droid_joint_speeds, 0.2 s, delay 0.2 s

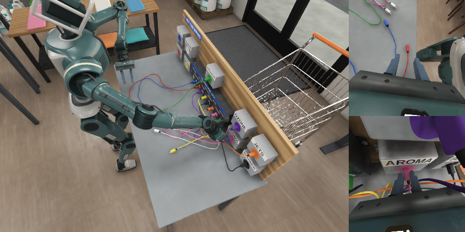R joints 87 56 -122 59 -115 24 25, 634 -561 908, 64 -29 -71, -1 -93 37, 18. L joints 87 36 -110 141 -118 39 14, 228 -22 973, -8 -64 -76, -99 14 -1, 38. Torso joints 442. Base. Camera 189 -927 1824, 21 54 -82, 94 -35 1

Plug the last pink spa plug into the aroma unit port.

[0.00, 0.01, 0.00, 0.01, -0.01, 0.00, 0.01, 0.76, -0.48, -0.19, -0.09, -0.35, -0.46, -0.04, 0.00, 0.66, 0.001, 0.000, 0.000, 0.00]
